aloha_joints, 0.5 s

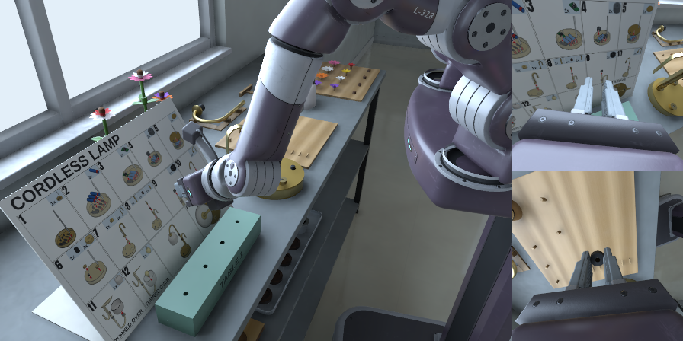R joints 18 46 1 109 0 24 -94, 437 -311 911, -1 0 -100, -97 24 1, 23. L joints 26 37 22 103 106 50 21, 542 244 983, 68 -48 -55, -57 -82 1, 20. Torso joints 753. Base. Camera 265 808 1421, 21 -81 -55, -97 -25 0
[0.461, 0.652, 0.377, 1.802, 1.851, 0.868, 0.369, 0.22, 0.314, 0.807, 0.011, 1.907, 0.002, 0.422, -1.640, 0.25, 0.753, 0.000, 0.000, 0.000]

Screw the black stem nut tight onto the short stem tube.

[0.462, 0.645, 0.381, 1.810, 1.855, 0.871, 0.363, 0.22, 0.317, 0.800, 0.014, 1.915, 0.005, 0.415, -1.645, 0.18, 0.753, 0.033, 0.026, 0.227]
